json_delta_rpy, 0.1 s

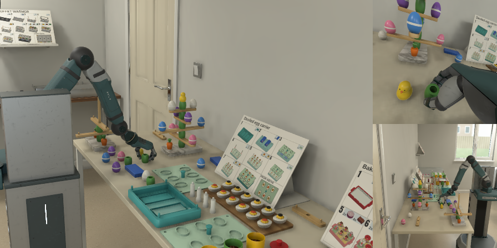R 151 -513 28, 39 -17 -91, -39 -92 0, 31, tips 15 22 125, 21 68 126, 4 68 125. Base. Camera -1670 151 745, 87 -42 -27, -43 -90 3

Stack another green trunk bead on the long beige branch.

{"arm": {"position": {"x": 0.7, "y": 0.1, "z": 9.0}, "rotation": {"roll": 0.0, "pitch": -0.1, "yaw": 0.3}, "grip": 0.16, "thumb": {"thumb_x": 0.0, "thumb_y": 1.7, "thumb_z": -0.6}, "index": {"index_x": 0.0, "index_y": -1.1, "index_z": -0.2}}}
